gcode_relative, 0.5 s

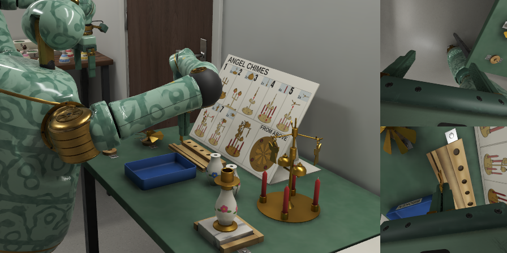R 541 -22 77, 0 0 -100, 99 -17 0, 1. L 390 366 202, 0 0 -100, 0 -100 0, 110. Base. Camera -239 -1266 636, 51 79 -35, 84 -54 1

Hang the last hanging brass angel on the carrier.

T1 G91 G1 X14.4 Y-55.2 Z30.2 A-0.1 B-0.4 C-20.5 S0.0
